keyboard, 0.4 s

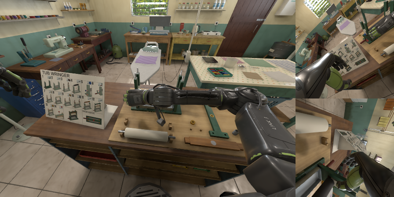R -58 355 395, -6 54 84, -98 13 -16, 63, tips 15 8 124, 21 86 125, 4 86 125, -13 87 122, -27 86 110. L -372 186 197, 0 100 0, -12 0 -99, 44, tips 15 -18 124, 21 -76 126, 4 -77 125, -13 -77 122, -28 -79 109. Base. Head -8 42. Camera 528, 0 67 74, 100 0 0

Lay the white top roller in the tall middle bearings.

R> d21 f23 s51 k16 q21 l13 little 0 3 0
